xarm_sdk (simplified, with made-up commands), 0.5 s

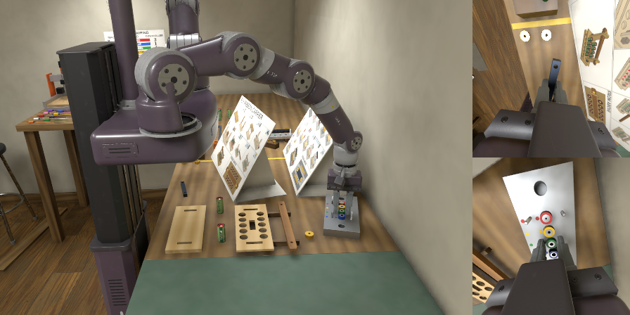R 511 30 901, 1 0 -100, 97 -26 1, 25. L 38 418 982, -1 0 -100, 96 -27 -1, 14. Base. Camera 193 -939 1488, 0 92 -39, 100 -2 -3
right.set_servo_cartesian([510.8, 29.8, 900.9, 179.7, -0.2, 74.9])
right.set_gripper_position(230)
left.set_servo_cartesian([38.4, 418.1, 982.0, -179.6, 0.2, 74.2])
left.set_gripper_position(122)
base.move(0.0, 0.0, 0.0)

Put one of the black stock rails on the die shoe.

right.set_servo_cartesian([511.4, 29.4, 900.3, 179.7, -0.2, 74.9])
left.set_servo_cartesian([123.5, 434.8, 1071.8, -179.8, 0.3, 74.2])
left.set_gripper_position(50)
